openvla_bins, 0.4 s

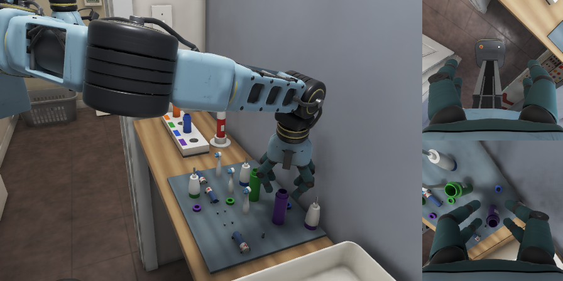R 157 94 657, 3 79 62, 95 16 -26, 39, tips 19 -27 131, 19 28 131, -19 28 131, -19 -28 131. L -352 -194 791, -2 88 48, 83 28 -48, 112, tips 19 66 131, 19 -66 131, -19 -66 131, -19 66 131. Base. Camera 494, 2 -88 -48

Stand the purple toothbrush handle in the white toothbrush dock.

128 131 130 128 128 128 89 128 128 128 128 128 128 128 128 128 128 128 128 128 128 128 128 128 128 255 128 128 128 128 128 128 128 128 128 128 128 128 128 128 128
